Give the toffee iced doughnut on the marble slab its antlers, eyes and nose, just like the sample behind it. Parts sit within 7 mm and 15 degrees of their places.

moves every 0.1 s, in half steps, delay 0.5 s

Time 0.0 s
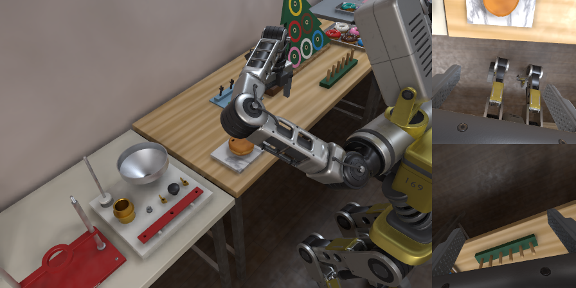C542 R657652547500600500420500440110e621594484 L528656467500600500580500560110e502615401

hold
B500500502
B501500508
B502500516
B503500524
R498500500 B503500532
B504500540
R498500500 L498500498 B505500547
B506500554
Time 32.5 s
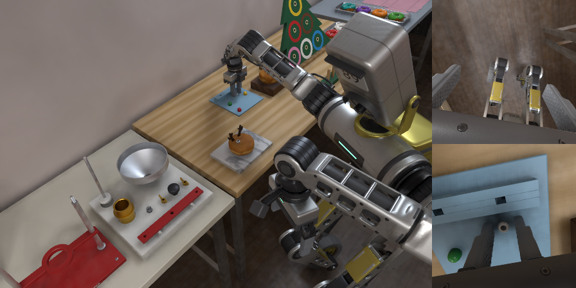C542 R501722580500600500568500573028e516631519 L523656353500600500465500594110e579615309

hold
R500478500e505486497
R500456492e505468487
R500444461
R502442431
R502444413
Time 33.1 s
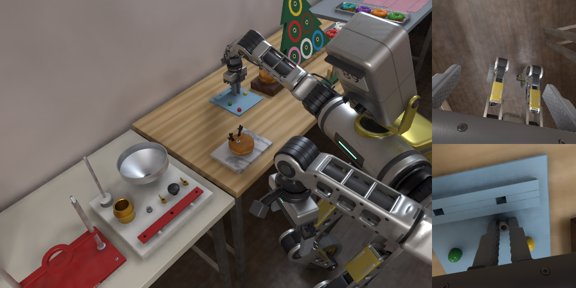C542 R501721580500600500568500573014e516631519 L523656352500600500465500594110e579615309

R502448404
R503454400
R503456398
R502460396
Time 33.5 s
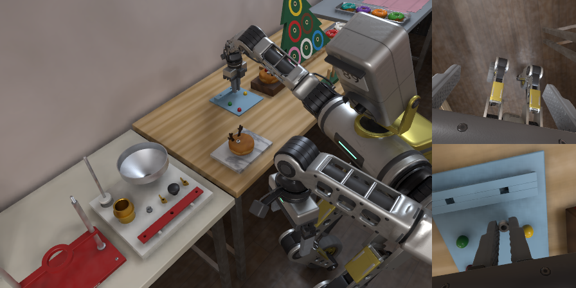C542 R501713574499600500569500573014e516620511 L523656353500600500465500594110e579615309

R502464394
R503470392
R503476392
R503484390e526476407
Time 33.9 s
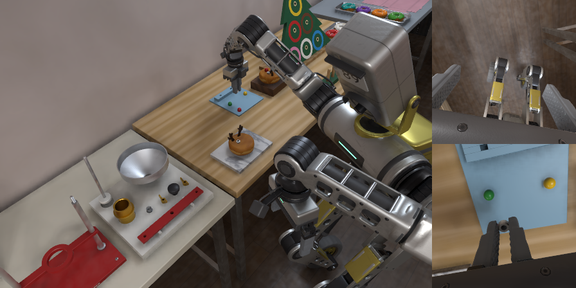C542 R502702554499600501569500573014e516606492 L523656352500600500465500594110e579615309

R503490390e530482408
R503494390e530492406
R501498390e535500405
R503502392e538506408
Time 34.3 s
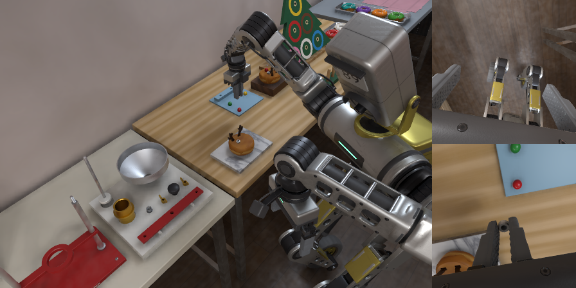C542 R503694528499600501569500573014e520598471 L523656352500600500465500594110e579615309

R502506402e538510418
R502516433e521510451
R501524465e501508484
R499520487e494504501
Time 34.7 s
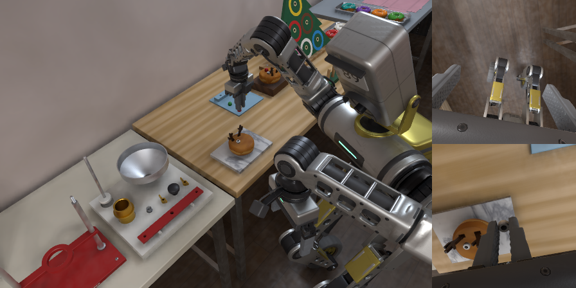C542 R503692508499600501569500573014e527596450 L523656352500600500465500594110e579615309

hold
R500500500
hold
R500502502
